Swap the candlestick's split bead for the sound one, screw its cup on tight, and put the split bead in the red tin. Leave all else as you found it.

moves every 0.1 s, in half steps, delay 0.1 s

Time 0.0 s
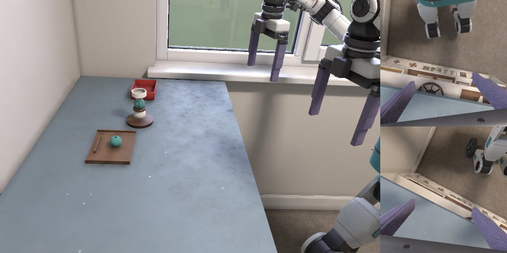C531 R563597504500600500538500408128e618553550 L589594414500600500538500408128e626543351

hold
B504500503
B514500512
B527501524
R495502497 B539501535
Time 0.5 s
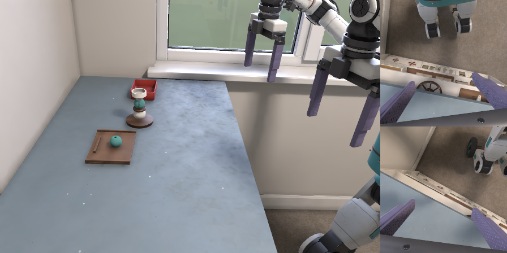C531 R558597499500600500541500409128e614553548 L586593410500600500541500409128e625543349

L497502496 B548502544
B555502551
R500500498 B560503554
L500500498 B561503554
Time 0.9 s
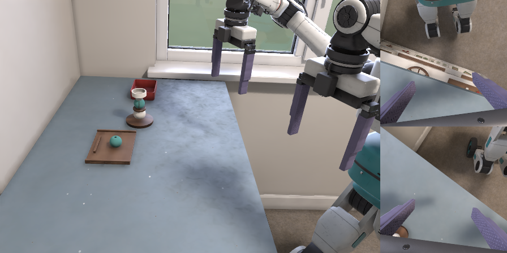C531 R529597471500600500553500415128e581553529 L570594387500600500553500415128e618543333

R500500498 B558503552
B552503548
B544502541
B534501531
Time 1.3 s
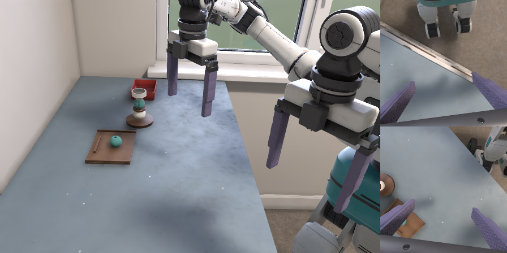C531 R503597435500600500566500425128e543552499 L556594358500600500566500425128e612543312

B522500520
R503498504 B509500509
R503498506 L501498504
hold
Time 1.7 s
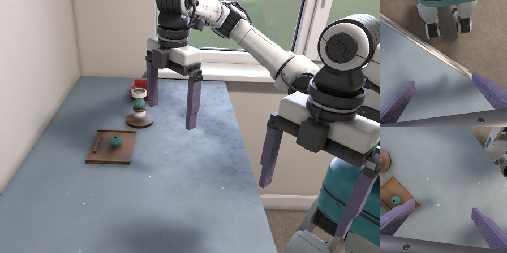C531 R495597422500600500570500428128e529552485 L552594348500600500570500428128e610543303

hold
hold
hold
hold
R499500504500502500460
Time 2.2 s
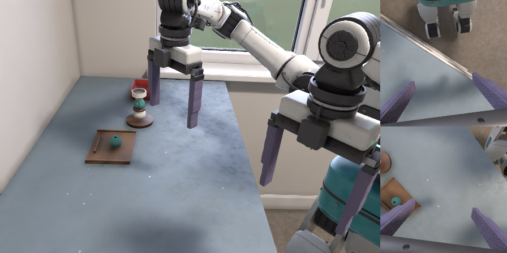C531 R496597423500600500570500428128e529553486 L553594349500600500570500428128e610543304

R495502509500504500460
R492502517500514500460e507502507
R490502526500528500500e518490512
R488500528500548500460e530470512
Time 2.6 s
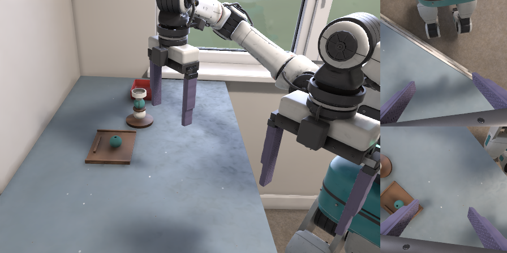C531 R494597426500600500563500423100e530554487 L552594349500600500570500428128e610543304

R486502528500566500481e540452508
R486502530500582500500e543448504
R486502530500594500500e536458501
R486502530500598500500e528468500
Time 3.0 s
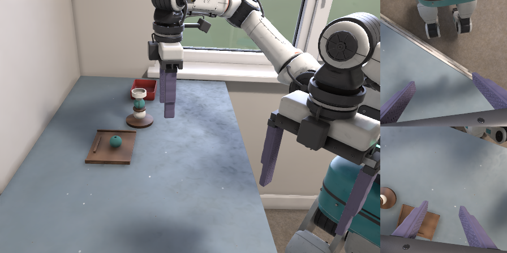C531 R491598433500600500513499401071e538545489 L553594349500600500570500428128e610543304

R486502530500598500500e526470498
R486502528502598500500
R486502528502600500500
R486502530500600502500
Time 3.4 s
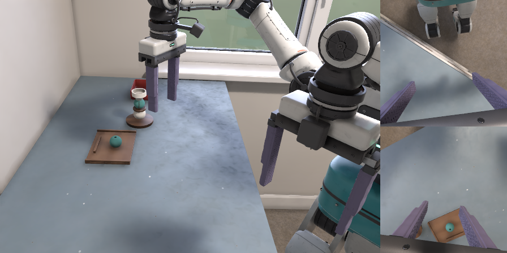C531 R488598438501600500449500414071e544538488 L553594349500600500570500428128e610543304

R488502530500598502500e520480495
R486502530500598500500
R486502528500600500500
R486502528500600500500
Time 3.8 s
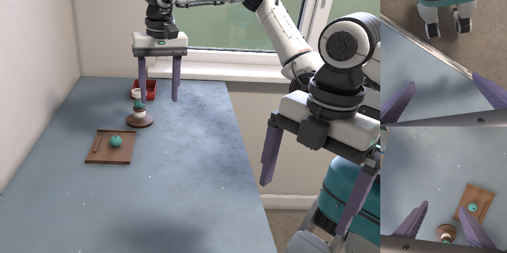C531 R485599446500600500401500484071e548533487 L553594349500600500570500428128e610543304

R488502528500600500500e507488495
R486502530500600502500e504496499
R486504530500598502500e502500502
R488502530500598500500e500500500
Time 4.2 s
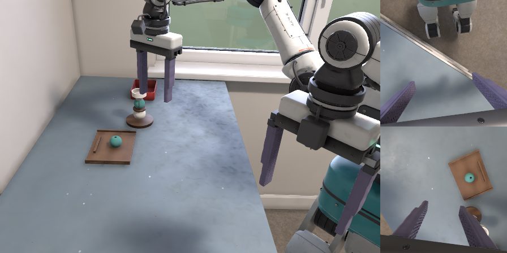C531 R482599452500600500419500558071e550530485 L552594349500600500570500428128e610543304

R486502530500600500500e499496496
R486502528500600500500e498500498
R486502528500598500500e497498496
R486502530502598500500e498500498
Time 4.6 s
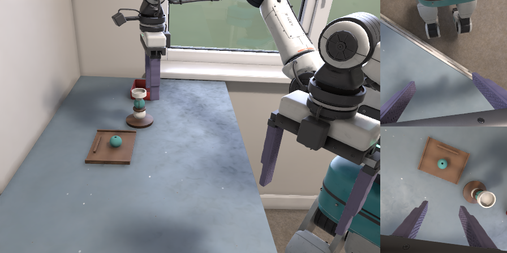C531 R479600459500600499482501598071e550530485 L553594349500600500570500428128e610543304

R486502530502600500500e497494492
R486504528500600500500e497498496
R486502528500600502500e497496494
R488502530502600500500e496492488
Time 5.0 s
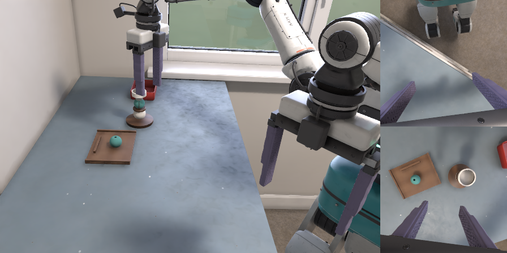C531 R476600465500600499556500583071e549529484 L553594349500600500570500428128e610543304

R488502530502598500500e493498493
R486504528500598500500e493496491
R486504530500600500500e493488481
R486500530500600502500e491488481
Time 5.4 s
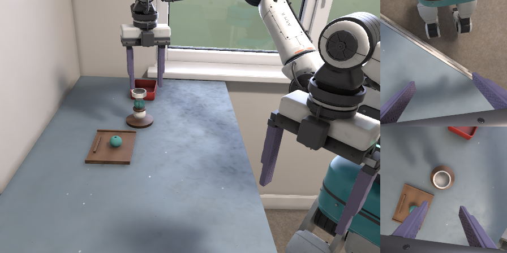C531 R473601472501600500598500520071e547528482 L553594349500600500570500428128e610543304

R486502528500598500500e491500493
R486502528500598500500e487500492
R486504530502594500500
R486502528502580500500
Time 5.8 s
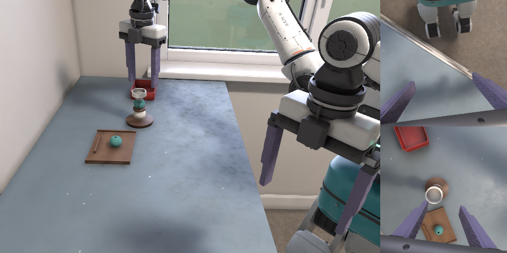C531 R470601479500600500585500447071e545527479 L552594349500600500570500428128e610543304

R488502528500566500500
R488502526500544502500
R489502522500524502500
R494502515500512500500
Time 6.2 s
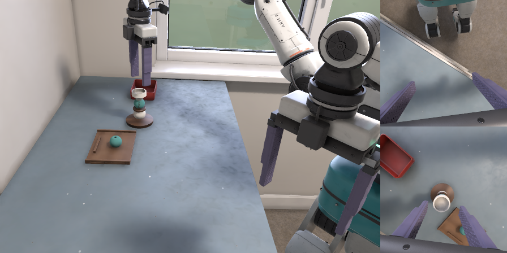C531 R467602484500600500556500417071e541526475 L553594349500600500570500428128e610543304

R497502510
hold
hold
R498498500
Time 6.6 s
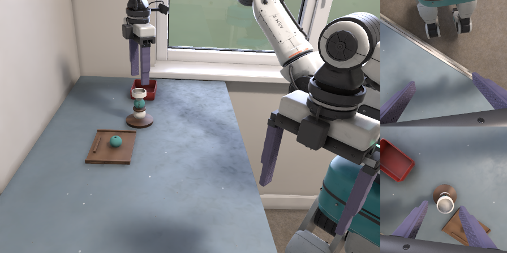C531 R466602487500600500551500414071e540528476 L553594349500600500570500428128e610543304

hold
hold
R499510494500506500493
R499522490500512500500
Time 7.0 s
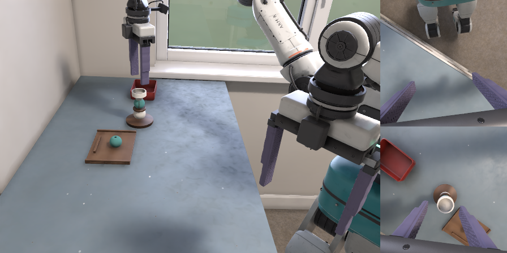C531 R466602487500600500551500414071e540528476 L553594349500600500570500428128e610543304

R499532490500520500500
R499538492500528500500
R499538496500532500500
R500536500500530500500
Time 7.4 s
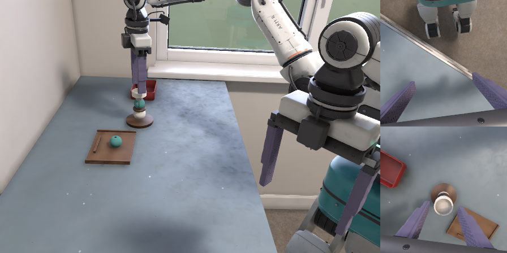C531 R466610485500600500535500406064e539528474 L553594349500600500570500428128e610543304

R500528500500520500500
R500516500500508500500
R500506500
hold
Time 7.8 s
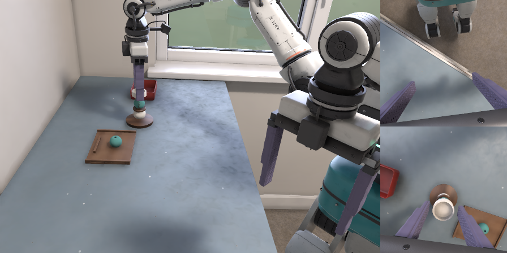C531 R466615485500600500523500403064e537528474 L553594349500600500570500428128e610543304

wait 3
R500500502
R500500502500502500500
hold
hold
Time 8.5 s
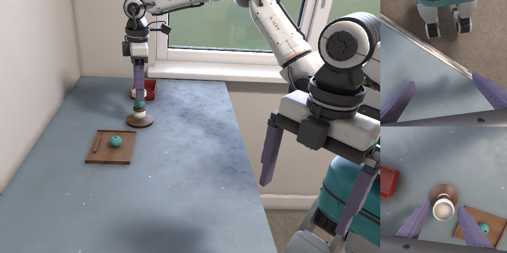C531 R466615485500600500522500403064e537528474 L553594349500600500570500428128e610543304

R500500500500500500460
R500500500500498500460
R500500500500498500460
hold
R500500500500498500460
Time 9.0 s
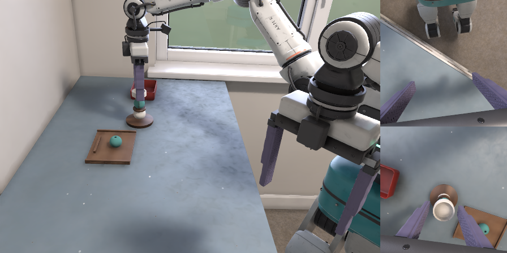C531 R466615485500600500523500403053e537528474 L553594349500600500570500428128e610543304

R500500500500496500490
R498504500500494500490
R498510500500488500490
R500516498500478500500
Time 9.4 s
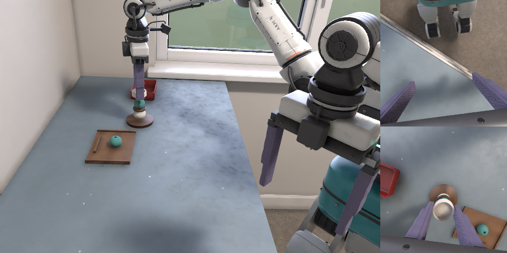C531 R466615485500600500526500403045e537529474 L553594349500600500570500428128e610543304

R500520500500466500500
R500522500500446500500
R500526500500424498500
R500526500500412498500
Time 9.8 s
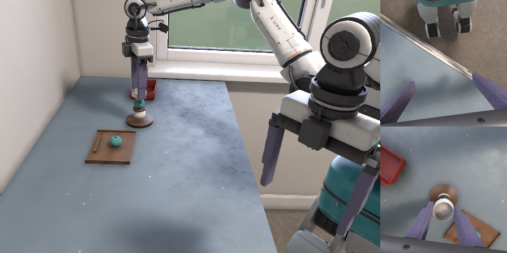C531 R466615485500600500545500410045e538530477 L553594349500600500570500428128e610543304

R500526500500410498500
R500526498500410498500
R502528498500410498500
R502526498500410498500
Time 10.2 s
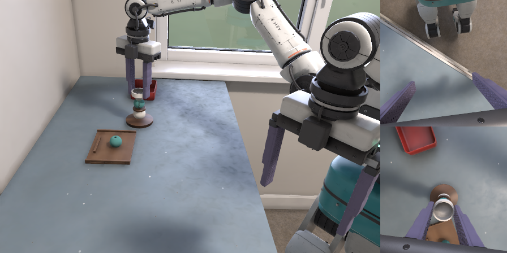C531 R466615485499600500593501464045e539534482 L553594349500600500570500428128e610543304

R502526498500408498500
R502528498500408498500
R502528498500410498500
R502528498499408496500
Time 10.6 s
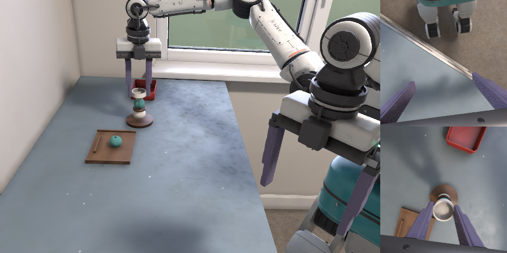C531 R465615485499600500595501532045e540538486 L553594349500600500570500428128e610543304

R502528498499408496500
R502528500499410496500
R502530500499408496500
R502530500500408498500
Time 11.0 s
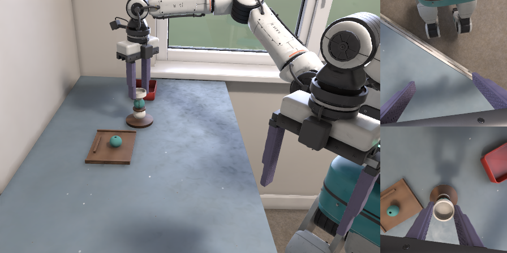C531 R465615485499600500553501585045e541542489 L553594349500600500570500428128e610543304

R502528500502410498500
R502528500501410496500
R502528500501408496500
R502528500501408496500
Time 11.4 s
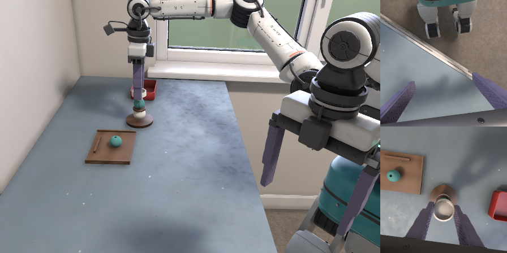C531 R465615485498600500487500599045e541546492 L553594349500600500570500428128e610543304

R502528500501408496500
R502526500501408496500
R502526500501410496500
R502526500501410496500
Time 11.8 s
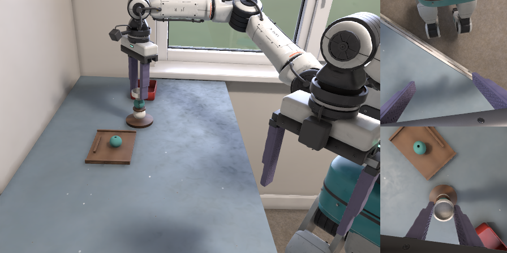C531 R465615485498600500427499568045e541550494 L553594349500600500570500428128e610543304

R502526500501408496500
R502526500501408496500
R502526500502410498500
R502526500502410498500
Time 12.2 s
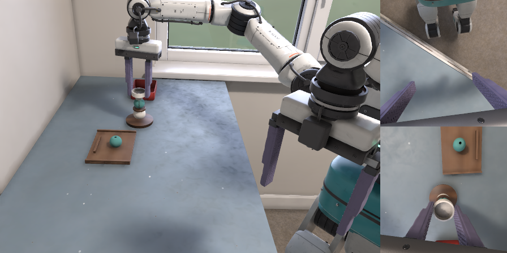C531 R465615485499600499400499506045e540553495 L553594349500600500570500428128e610543304

R502526500502408498500
R500526500501408496500
R500526500501408496500
R502526500502408498500
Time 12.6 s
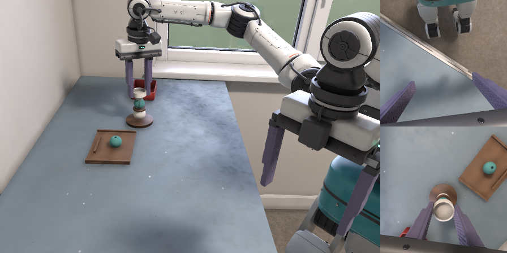C531 R466615485498600500414498448045e540555496 L553594349500600500570500428128e610543304

R502526500502424498500
R500526500501458496500
hold
hold
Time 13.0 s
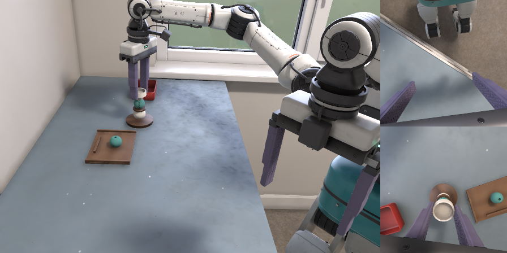C531 R466615485498600500459499409045e540556496 L553593349500600500570500428128e610543304

R500522500499500496512
R500516500499504496500
R500512500499510496500
R500506500500522498500
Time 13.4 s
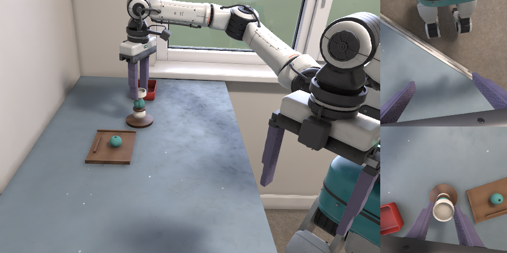C531 R466615485499600500458499409045e540556496 L553594349500600500570500428128e610543304

R500502500500558498500
R500490500500592500500
R500492500500606500500
R498498500500610500500
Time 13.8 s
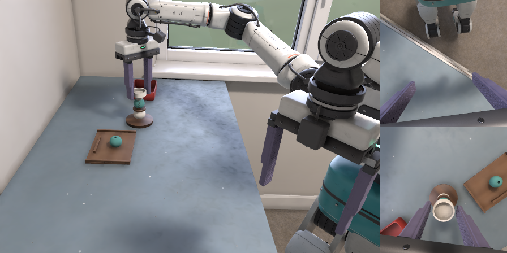C531 R466615485500600500425500434057e540555495 L553593349500600500570500428128e610543304

R498500500500610500500
R500500500500610500500
R500500500500610500500e501490496
R500500500500610500500
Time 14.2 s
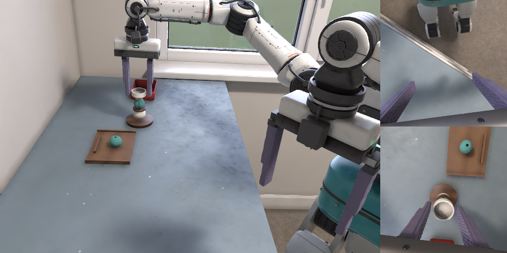C531 R465614485500600500401500513057e540551494 L553593349500600500570500428128e610543304

R500500500500610502500
R500500500500610502500
R500502500500610500500
R500500500500610500500
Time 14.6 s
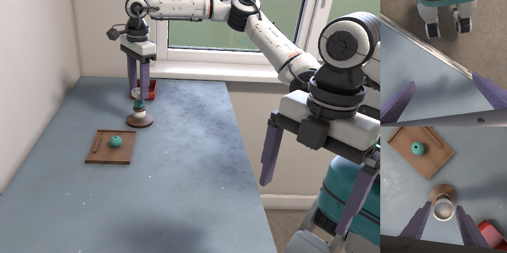C531 R465614485500600500445500583057e540548492 L553594349500600500570500428128e610543304

R500500500500610502500
R500500500500610502500
R500500500498610500500
R500500500498610500500
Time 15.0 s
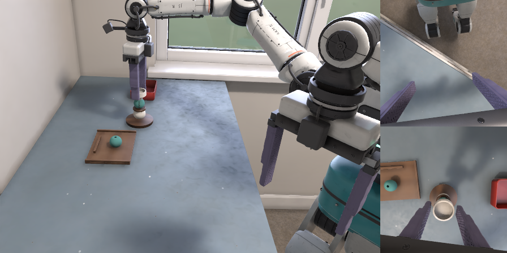C531 R465614485500600501527499596057e540543490 L553594349500600500570500428128e610543304

R500500500500610500500
R500500500500610500500
R500500500500610500500
R500500500500608500500
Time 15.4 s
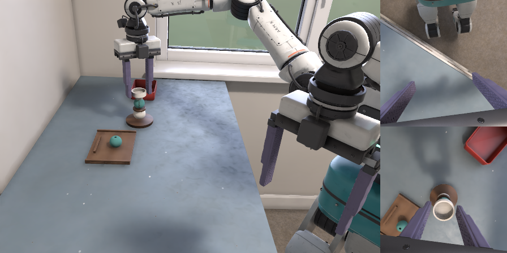C531 R465614485500600500590500543057e540538486 L553594349500600500570500428128e610543304

R500500500500608500500
R500500500500610500500
R500500500500610500500e494480475
R500500500500610500500
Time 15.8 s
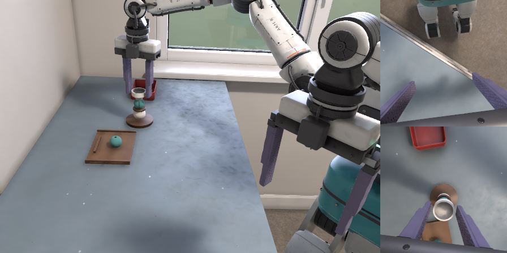C531 R465614485500600500592500461057e539532480 L553594349500600500570500428128e610543304

R500500500500610500500
R500500500500602500500
R500500500500562500500
R500500500500520500500
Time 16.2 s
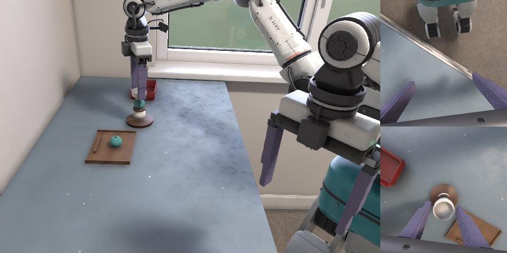C531 R465614485500600500533500406057e537528473 L553594349500600500570500428128e610543304

hold
hold
R500500500500498500460
R500500500500496500460
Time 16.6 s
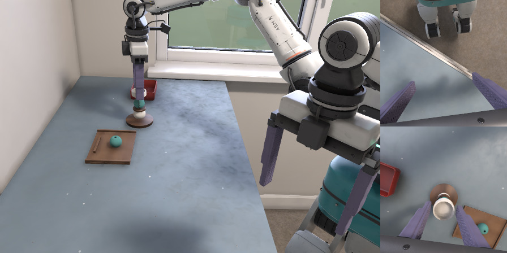C531 R465614485500600500525500403057e537527472 L553594349500600500570500428128e610543304

R502500500500492500460
R502500500500490500500
R500502500500480500490
R498506500500466500490
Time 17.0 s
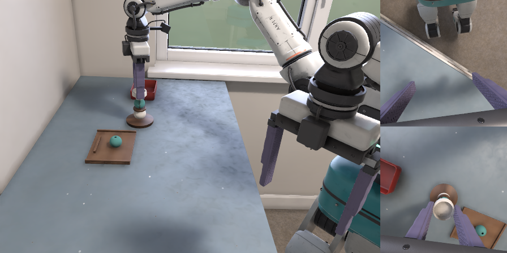C531 R466614485500600500532500405045e537527472 L553594349500600500570500428128e610543304

R498512500500448500490
R498514500500426500500
R498516500500414500500
R498518500500412500500
